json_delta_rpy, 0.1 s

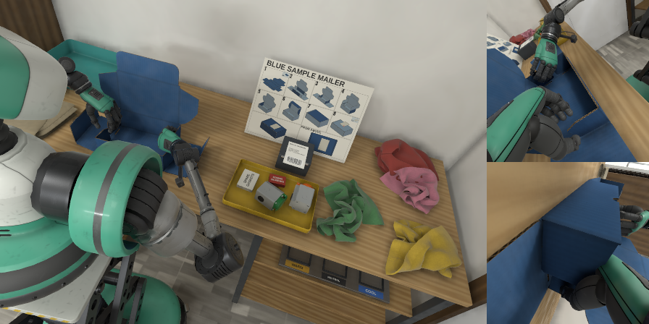R 534 -128 40, 86 -8 -50, 6 100 -5, 0, tips 16 42 123, 21 56 125, 4 55 125, -12 55 121, -27 54 109. L 487 114 77, -10 -2 -99, 7 100 -3, 34, tips 15 -23 124, 21 -71 125, 4 -71 125, -13 -72 121, -28 -74 109. Base. Camera -229 -397 854, 67 1 -75, 17 -98 14

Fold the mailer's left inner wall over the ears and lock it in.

{"left": {"position": {"x": 3.5, "y": 3.3, "z": 8.2}, "rotation": {"roll": -2.2, "pitch": -3.0, "yaw": 0.8}, "grip": 0.46, "thumb": {"thumb_x": -0.1, "thumb_y": 5.6, "thumb_z": 0.0}, "index": {"index_x": 0.2, "index_y": -5.4, "index_z": 0.0}, "middle": {"middle_x": 0.0, "middle_y": -5.5, "middle_z": 0.0}, "ring": {"ring_x": 0.0, "ring_y": -5.5, "ring_z": 0.0}, "little": {"little_x": 0.0, "little_y": -5.7, "little_z": 0.1}}}
